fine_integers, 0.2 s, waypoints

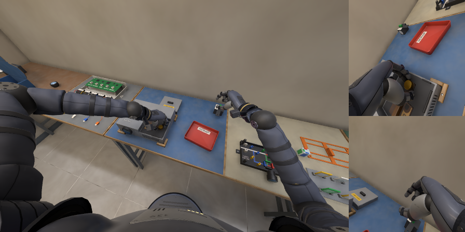R 574 -185 222, 49 41 -77, 84 2 55, 16, tips 15 25 125, 15 68 126, 6 44 75, -10 40 66, -22 39 59. L 497 112 80, 0 1 -100, -64 77 0, 30, tips 15 -24 124, 24 -69 125, 6 -69 125, -10 -41 64, -22 -40 58. Base. Head 4 50. Camera 127 6 630, 64 5 -77, 7 -100 0
57386,-18516,22234,18587,21677,10218,1597,1525,2470,12465,1535,6768,12564,601,4366,7458,-976,4017,6623,-2161,3916,5927,49678,11240,8033,-10749,29481,97,3027,1459,-2392,12437,2402,-6909,12497,627,-6930,12517,-965,-4092,6397,-2166,-3964,5806,0,0,0,728,8765

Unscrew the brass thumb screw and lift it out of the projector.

57401,-18560,22274,18588,21676,10224,1602,1529,2451,12457,1552,6804,12560,595,4360,7460,-977,4020,6637,-2143,3917,5930,49744,11193,8069,-8298,30298,30,3065,1428,-2389,12436,2400,-6917,12496,624,-6938,12513,-965,-4089,6529,-2135,-3946,5862,6,0,0,734,8764
